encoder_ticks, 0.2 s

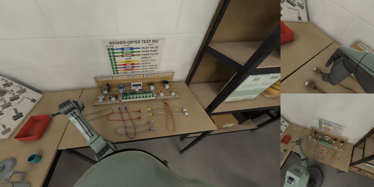R joints -31 28 102 -10 -93 26, 634 327 871, -1 14 -99, 100 8 0, 14, tips 19 33 148, 21 80 150, 8 53 90, -13 49 79. Torso joints 535. Base. Head -17 46. Camera 107 -23 1516, 67 -20 -72, -29 -96 0
1690,2363,3209,1935,992,2340,14,19,33,148,21,80,150,8,53,90,-13,49,79,535,0,0,2048,1855,2570

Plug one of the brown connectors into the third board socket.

1675,2362,3187,1926,1012,2356,14,19,33,148,21,80,150,8,53,90,-13,49,79,535,0,0,2048,1855,2570
